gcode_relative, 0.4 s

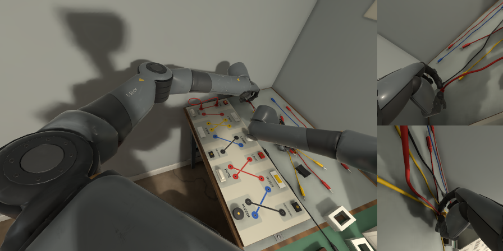R 595 -224 826, -38 -50 -78, 69 -71 12, 0, tips 17 39 107, 25 60 109, 6 45 65, -13 42 58. L 770 22 873, 11 6 -99, -78 62 -5, 0, tips 18 -33 108, 25 -54 109, 6 -45 63, -14 -42 57. Base. Head 28 52. Camera 132 15 1393, 53 30 -79, 47 -88 -2

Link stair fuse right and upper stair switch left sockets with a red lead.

T1 G91 G1 X3.2 Y2.1 Z30.6 A9.6 B-2.4 C6.5 S0.0
T1 M100 (thumb) 0.4 1.1 -0.4
T2 G91 G1 X-0.8 Y0.2 Z7.6 A-3.1 B1.1 C3.7 S0.3
